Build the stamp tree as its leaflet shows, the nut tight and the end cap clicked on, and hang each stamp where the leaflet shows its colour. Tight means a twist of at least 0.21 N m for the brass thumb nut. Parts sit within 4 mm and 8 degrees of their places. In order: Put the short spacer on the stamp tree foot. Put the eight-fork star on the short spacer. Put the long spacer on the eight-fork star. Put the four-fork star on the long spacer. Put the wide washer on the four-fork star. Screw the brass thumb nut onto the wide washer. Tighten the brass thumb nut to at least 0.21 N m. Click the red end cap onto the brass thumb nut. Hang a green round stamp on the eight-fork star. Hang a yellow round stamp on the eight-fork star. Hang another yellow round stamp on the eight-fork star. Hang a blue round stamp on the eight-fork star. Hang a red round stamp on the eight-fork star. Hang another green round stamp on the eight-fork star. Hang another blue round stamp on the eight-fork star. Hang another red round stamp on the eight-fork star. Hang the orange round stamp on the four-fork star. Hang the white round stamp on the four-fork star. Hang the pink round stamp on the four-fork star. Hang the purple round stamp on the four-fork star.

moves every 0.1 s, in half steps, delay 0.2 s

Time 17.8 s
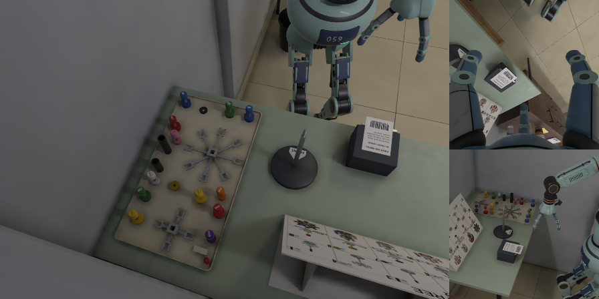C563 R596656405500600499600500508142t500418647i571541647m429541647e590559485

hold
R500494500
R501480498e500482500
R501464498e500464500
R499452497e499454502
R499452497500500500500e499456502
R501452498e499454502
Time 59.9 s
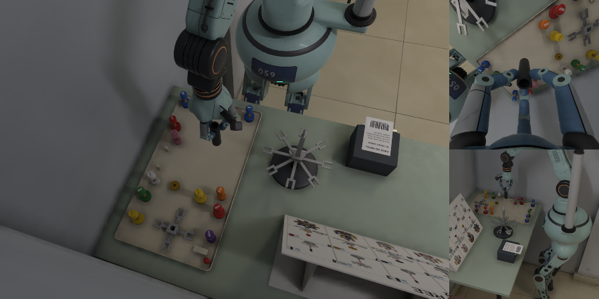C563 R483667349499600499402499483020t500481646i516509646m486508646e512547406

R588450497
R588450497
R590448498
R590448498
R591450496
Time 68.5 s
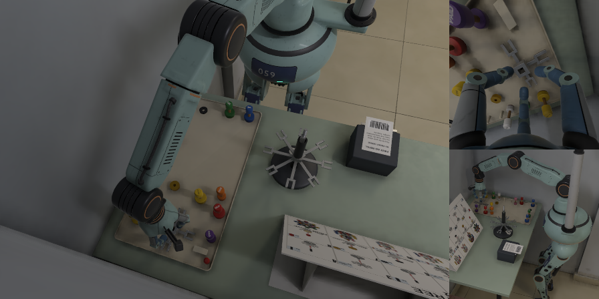C563 R447710299501600500402501483042t500471646i525514647m475514647e487610366

hold
hold
hold
R500512496500498500500
R501524494
R502534497
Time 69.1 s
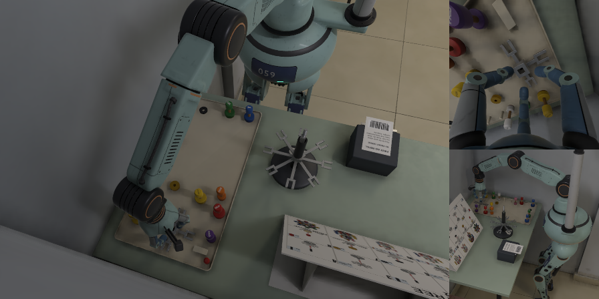C563 R447711299500600500401500484042t500471646i525514647m475514647e487609366

R499532497499500502500
R500526500
R500518500
hold
R500504500
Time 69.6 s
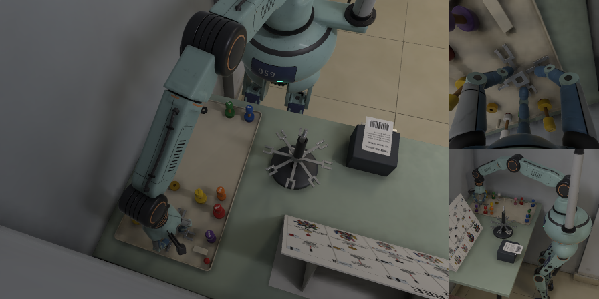C563 R447718298500600500401500483042t500471646i525514647m475514647e487615365

Rt500504500i496498500m505498500
hold
Rt500504500i496498500m505497500
Rt500499500i496498500m505497500
Rt500499500i496498500m504497500
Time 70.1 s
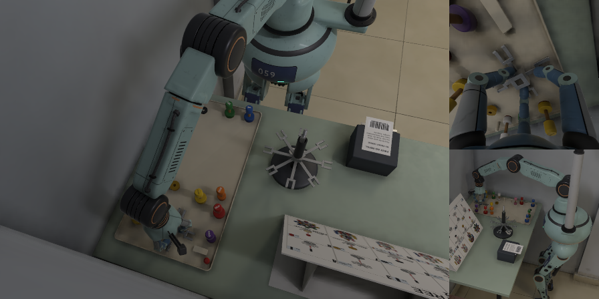C563 R447719298499600500402499483036t500474646i523513647m478513647e486616365

Ri496498500m501499500
Ri496497500
Ri496497500
Ri496497500
Ri495498500
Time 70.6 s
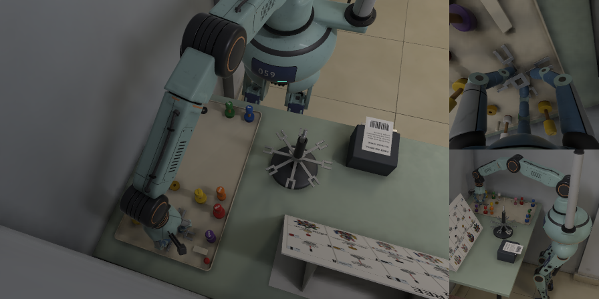C563 R447719298499600500401499483030t500473646i517510647m481511647e486616365

Ri495498500
Ri495498500
Ri495497500
Ri495497500
Rt500502499i497498498m504497498
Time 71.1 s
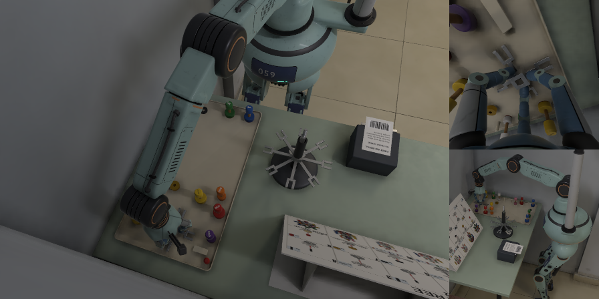C563 R447719298499600500402499483025t500473646i511507647m480511647e487616365

Rt500507498i492495495m510494496
Rt500511496i488493491m514492493
Rt500507498i492496495m509494496
hold
hold
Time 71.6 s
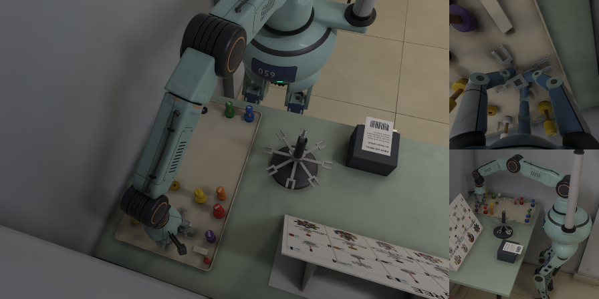C563 R447719298499600500402499483020t500475646i507504645m483511646e487616364

R500484500i493496496
R502464501
R505436508
R511416516500498500500
R529412526t500508497m509493495
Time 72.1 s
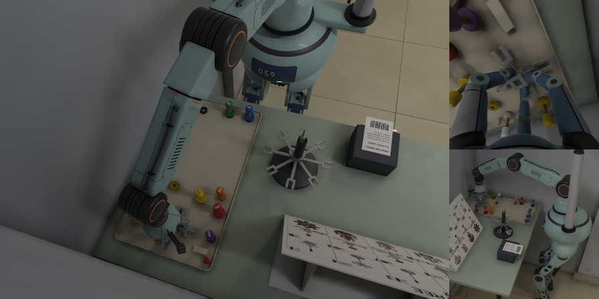C563 R447714298499600500402499483020t500475646i507504645m483511646e487613365

R547420535t500509496i492496495m510492494
R563430540t500510496i490495494m512491494
R574440544501498498500m511491494
R580446545i491496495
R581450544503498499500m511490494
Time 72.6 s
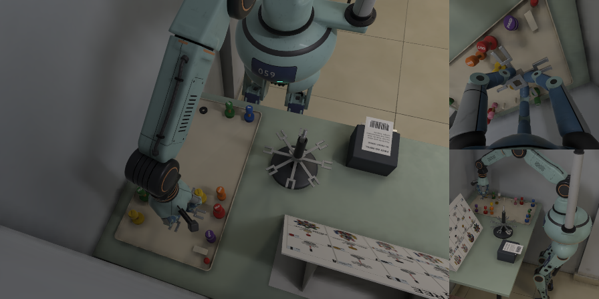C563 R459693306499600499402499482019t500475646i507504645m483511646e494587371

R582452542
R584454543
R586454544
R586454544501498498500
R584456543
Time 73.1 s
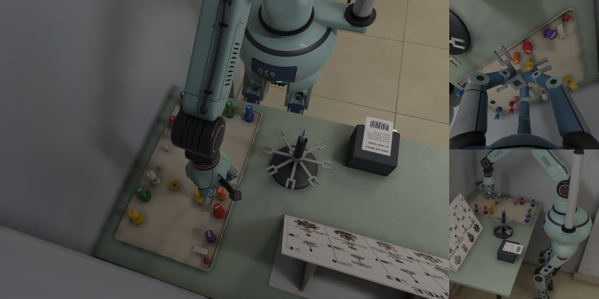C563 R482679318499600499402499480019t500475646i507504645m483510646e507566382

R586458544
R587458545
R584458543503498499500
R587456542
R587456542
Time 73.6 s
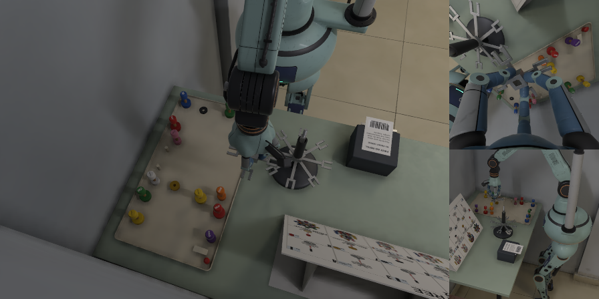C563 R505667329499600499402499479019t500475646i507504645m483510646e519552395

R584458543501498498500t500510496i492497496m511489494
R582462542
R574478540
R562498532
R538516518
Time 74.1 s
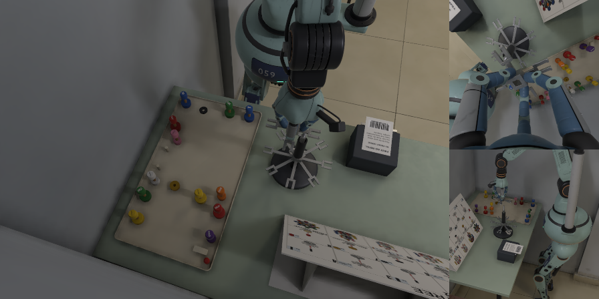C563 R528656341499600499403499477019t500476646i506504645m482510646e529543411

R513528505
R500520500
R498506499t500511496i494497496m512489493
hold
hold
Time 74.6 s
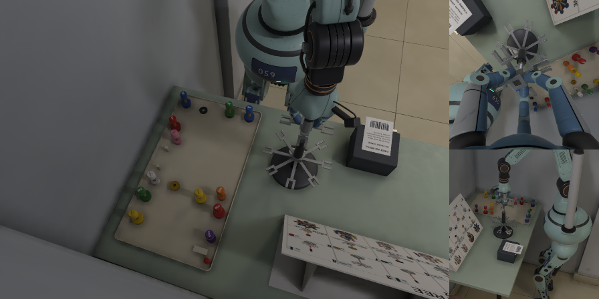C563 R535661344499600500403499478019t500476646i506504645m482510646e531542412

hold
hold
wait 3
R499502497504500500500
R500506493508498498500
R501508491509498496500
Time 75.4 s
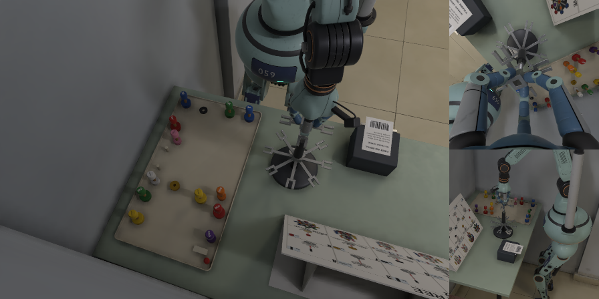C563 R535661344500600500403500478019t500476646i507504645m482510646e531542411

R500510493509500496500
R499520495
R499532497
R500536500
R502534501
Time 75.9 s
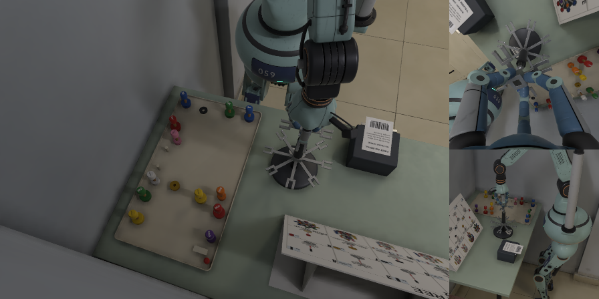C563 R535665342502600507403504477019t500476646i507504645m482510646e531545405

R500520500
R500506500
hold
hold
hold
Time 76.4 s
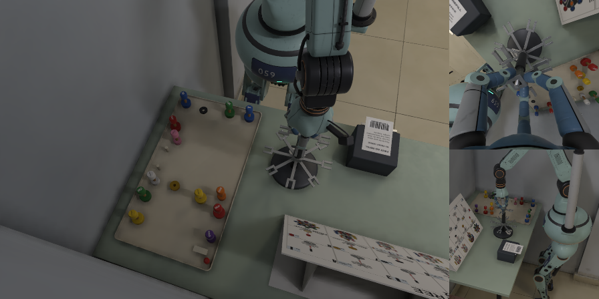C563 R535671342502600507403504477019t500476646i507504645m482510646e531547401

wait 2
R500502500
R500506500
R500510500t500511495i494497497m512488492
R500512500
R500510500501500503500
R500508500
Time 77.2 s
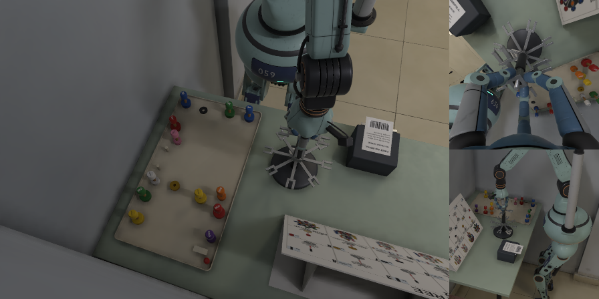C563 R535672342502600507403503477019t500476646i507504645m483510646e531548400

hold
hold
hold
R500504500498502499500
R499506502498506499500
R499508502500506500500
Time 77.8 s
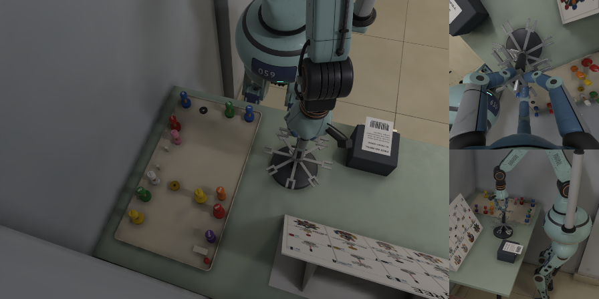C563 R535674342501600507403502477019t500476646i507504645m483510646e531548399

R500510500502506501500
R500510500
R500508500
R500506500
hold
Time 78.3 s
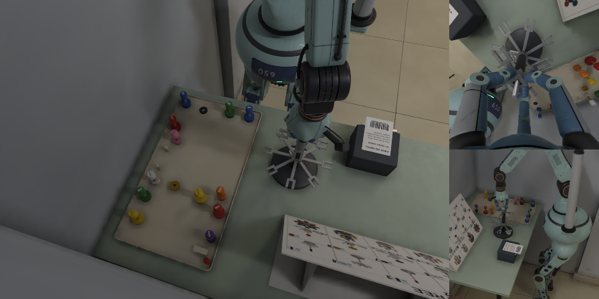C563 R535676342501600507402502482019t500476646i507504645m483510646e531549397

hold
Rt500509497i496498498m509491495
Rt500503499i498499499m503497498
Rt500499500i501501500m499500500
Rt500497500i503502500m497501500
Rt500495500i505503500m496502500
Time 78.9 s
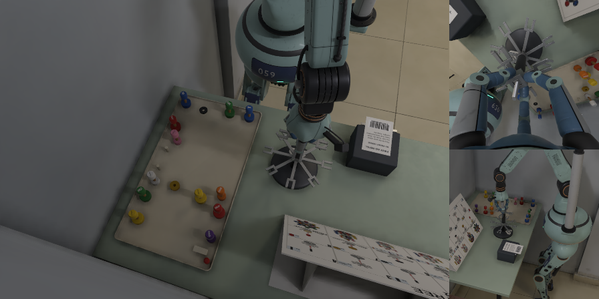C563 R535677342501600507402502482020t500475646i507504645m482511646e531550397

Rt500493500i517510501m495503500
Ri517509501
Ri516509501
Rt500503501i510505502
Rt500503501i503502502
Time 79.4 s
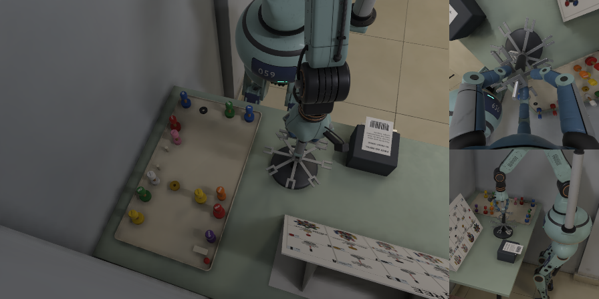C563 R535676342501600507402502482040t500467646i520512645m476514646e531550397

Rt500504500
R500500500i498499500m503498499
Rt500506498i493496498m508495497
R499500502t500509497i489494496m512493496
R500498500t500500501i502502501m497501501
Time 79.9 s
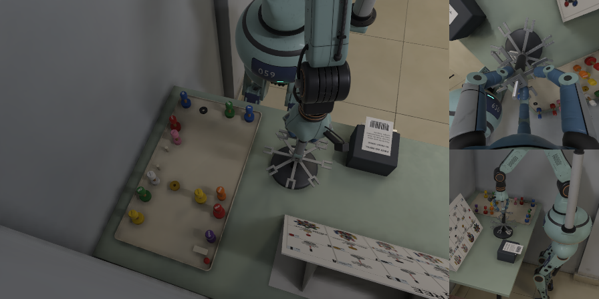C563 R535676342501600507402502482039t500471646i524513646m477513646e531549397

R500496500m493503502
R500496500t500497502i507504503m492503503
Rt500499500m496502501
Rm500501500
Rm501500500
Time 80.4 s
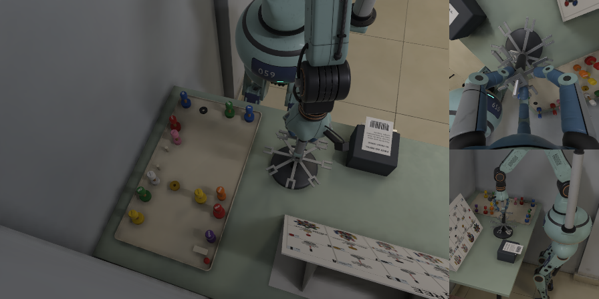C563 R535676343501600507402502482040t500472647i524514647m475514647e531549397

hold
R500498500
R500486500
R500472500
R500450500
R500436500
R500446500
R500464500
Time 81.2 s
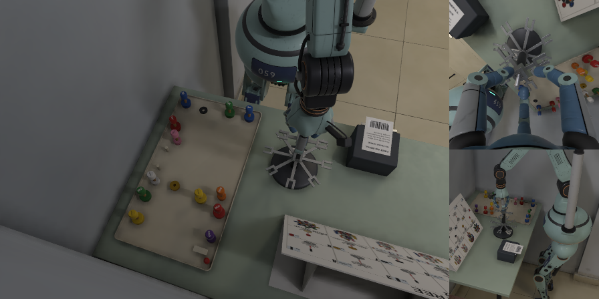C563 R535669343501600507402502482040t500472646i524514647m476514647e531547402

R501482498
hold
hold
hold
Rt500497501i503501501m498501501
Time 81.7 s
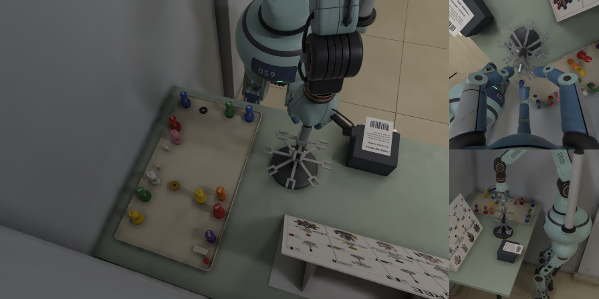C563 R535660342501600507402502481040t500472646i524514647m476514647e531544407

Rt500487504i514508504m487507504
Rt500466505i528516504m470517504
Rt500455500i539523499m464521500
Rt500464497i531518497m467519496
Rt500480496i521512495m479512495
Rt500491497i510506497
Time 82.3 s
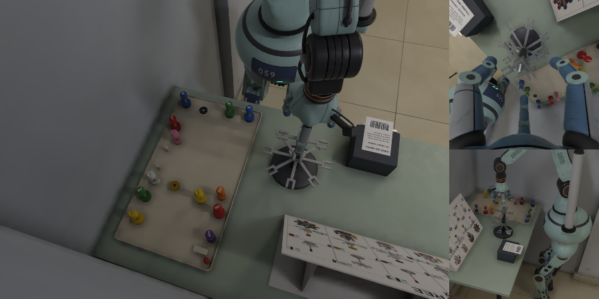C563 R535661342501600507402502482115t500432651i556532651m445532651e531544407

Rt500495498
Rt500496498
hold
R492498505498498499500t500513501i490494500m510494500
R479494511498492499500t500514501
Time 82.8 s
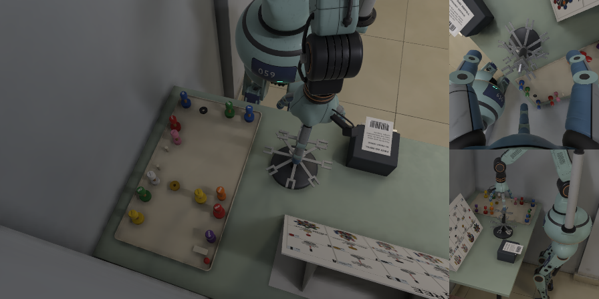C563 R535661342501600507402502482142t500417646i571541647m429541647e531544407

R458490524498484499500t500512500i491495499m509495499
R435484538499476497500t500507499i491495499m508495499
R420480548499470497500t500505500i490495500m509495500
R416480550500468500500t500505500i490494500m510494500
R429482541500474500500t500506500i489494500m510494500
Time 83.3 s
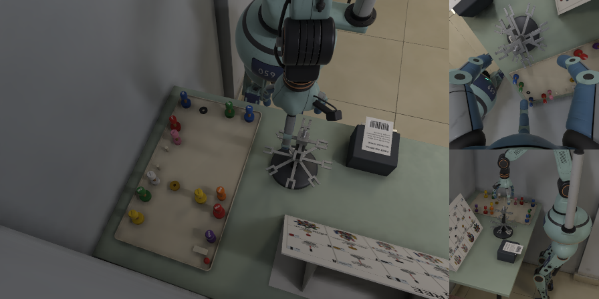C563 R524658349502600506405504468116t500434647i557533646m443533647e528542413

R450486529500482500500t500507500i490494500m510494500
R472492516500488500500t500508500i490494500m510494500
Rt500508500i490494496m510494497
Rt500508500i490494493m510494493
R500500500t500508500i488493487m510494489
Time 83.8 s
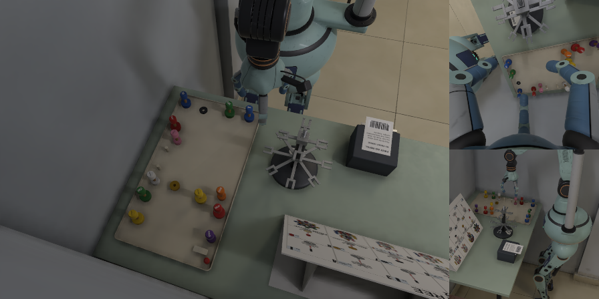C563 R510654358502600505413504450085t500444647i541524646m458524647e526539422

Rt500509499i489494490m511494489
Rt500512493i492495493m509495492 B500501500
Rt500512490i497498498m503498497 B500504500
Rt500512488i498498499m503498499 B500509500
Rt500511492m502499500 B500514500
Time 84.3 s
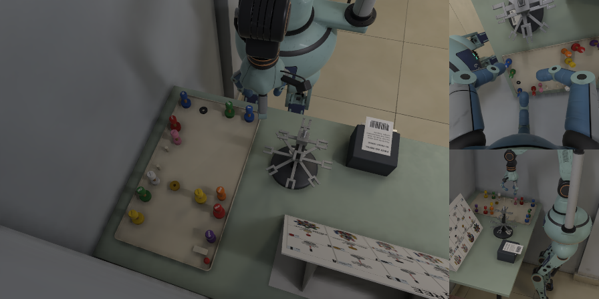C563 R510654358502600505413504450050t500460643i525515633m474515633e526539422

Rt500505500i497498499m504498499 B500519500
Rt500495504i499500500m501500500 B500523500
Rt500498500 B500526500
Rt500502496 B500530499
Rt500505496 B500532499
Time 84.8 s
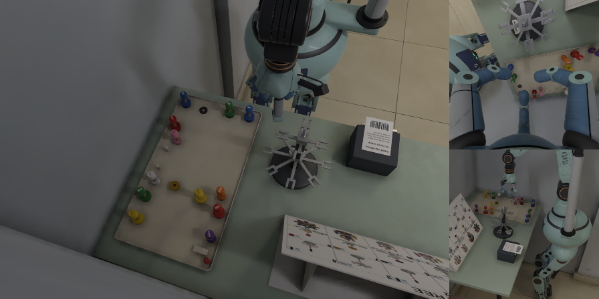C563 R519654355502600505413504450041t500467637i523513632m477513632e534539420

B500534500
Rt500503499 B500536500
B500537500
Rt500501500 B500537499
B500536499
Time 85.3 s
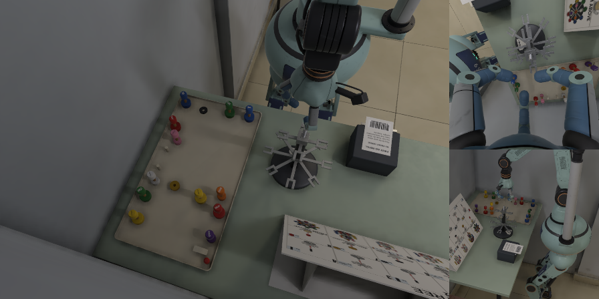C563 R536654349502600505413504451038t500472633i523513633m477513633e551539414

B500534500
B500533500
B500531500
B500527500
B500523500
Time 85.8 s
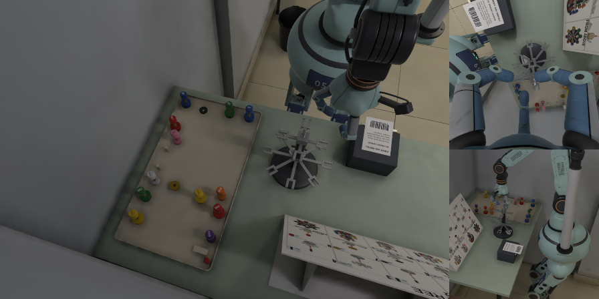C563 R554654343502600505413504451038t500473633i523513633m477513633e569539408

B500519500
B500514500
B500509499
B500505499
hold
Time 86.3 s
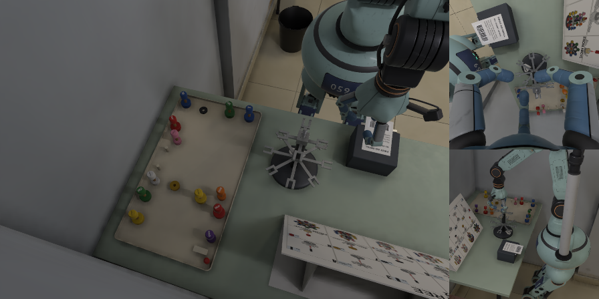C563 R565654339501600505413504451038t500473633i523513633m477513633e580539404

hold
hold
hold
hold
R489504510500496500500
R474508520500490500500
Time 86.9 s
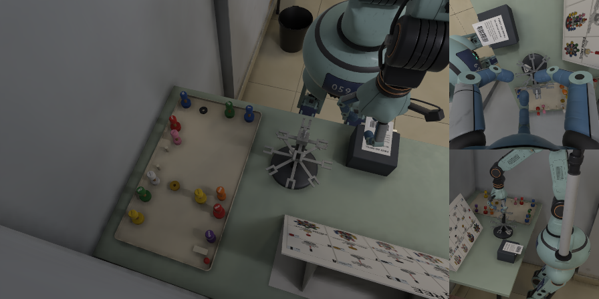C563 R565654339502600505413504451038t500473633i523513633m477513633e581539404

R453516535498482499500
R435522550498474499500
R426528558498470499500
R424528557498470499500
R422530556500470500500
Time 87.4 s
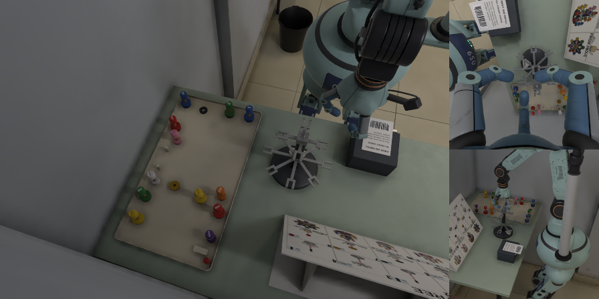C563 R556657347502600505420504440038t500473633i523513633m477514633e580539406

R421532555499468502500
R419534554499468502500
R419536550500470500500
R418538547500468500500
R418540544499468502500
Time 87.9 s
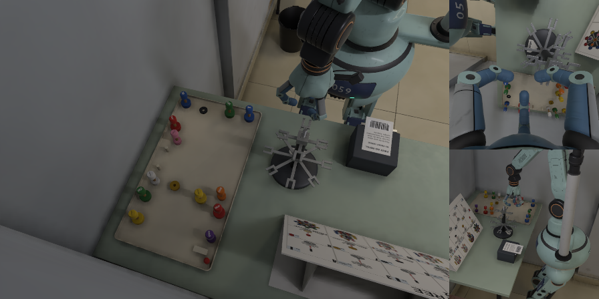C563 R534666363502600503441503419038t500473633i523513633m477514633e573540405

R417544541499468502500
R417548537499470502500
R415550533499470502500
R414550535499468502500
R416548536499468502500
